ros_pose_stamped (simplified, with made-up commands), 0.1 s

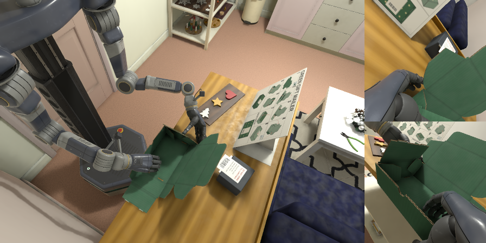R 438 -75 16, 1 34 -94, 89 43 16, 59, tips 15 10 124, 21 83 125, 4 84 125, -12 85 121, -28 87 109. L 573 98 83, 14 -97 -18, -79 -22 57, 94, tips 17 8 123, 21 -101 126, 4 -101 126, -12 -101 122, -28 -101 104. Base. Camera 721 -342 933, -23 49 -84, 88 48 3
right_pose: {position: {x: 0.4378, y: -0.0745, z: 0.0158}, orientation: {x: -0.514, y: -0.840, z: -0.150, w: 0.088}}
right_gripper: {position: 0.0588}
right_thumb: {thumb_x: 0.0148, thumb_y: 0.0098, thumb_z: 0.1243}
right_index: {index_x: 0.0213, index_y: 0.0833, index_z: 0.1252}
right_middle: {middle_x: 0.0038, middle_y: 0.0837, middle_z: 0.1251}
right_ring: {ring_x: -0.0124, ring_y: 0.0848, ring_z: 0.1213}
right_little: {little_x: -0.0278, little_y: 0.0865, little_z: 0.1094}
left_pose: {position: {x: 0.5726, y: 0.0985, z: 0.0830}, orientation: {x: 0.705, y: -0.301, z: 0.335, w: 0.548}}
left_gripper: {position: 0.0937}
left_thumb: {thumb_x: 0.0172, thumb_y: 0.0078, thumb_z: 0.1228}
left_index: {index_x: 0.0213, index_y: -0.1011, index_z: 0.1256}
left_middle: {middle_x: 0.0042, middle_y: -0.1007, middle_z: 0.1256}
left_ring: {ring_x: -0.0124, ring_y: -0.1015, ring_z: 0.1217}
left_little: {little_x: -0.0277, little_y: -0.1012, little_z: 0.1039}
base: {forward: 0.0000, left: 0.0000, turn_left: 0.000}

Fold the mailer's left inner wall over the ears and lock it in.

right_pose: {position: {x: 0.4300, y: -0.0745, z: -0.0013}, orientation: {x: -0.517, y: -0.838, z: -0.130, w: 0.117}}
right_thumb: {thumb_x: 0.0146, thumb_y: 0.0105, thumb_z: 0.1243}
right_index: {index_x: 0.0212, index_y: 0.0835, index_z: 0.1252}
right_middle: {middle_x: 0.0038, middle_y: 0.0839, middle_z: 0.1251}
right_ring: {ring_x: -0.0134, ring_y: 0.0703, ring_z: 0.1215}
left_pose: {position: {x: 0.5739, y: 0.0936, z: 0.0813}, orientation: {x: 0.695, y: -0.324, z: 0.322, w: 0.554}}
left_gripper: {position: 0.0958}
left_thumb: {thumb_x: 0.0129, thumb_y: 0.0106, thumb_z: 0.1212}
left_index: {index_x: 0.0214, index_y: -0.1001, index_z: 0.1256}
left_middle: {middle_x: 0.0043, middle_y: -0.1002, middle_z: 0.1254}
left_ring: {ring_x: -0.0124, ring_y: -0.1014, ring_z: 0.1217}
left_little: {little_x: -0.0276, little_y: -0.1013, little_z: 0.1039}
base: {forward: 0.0000, left: -0.0002, turn_left: 0.000}
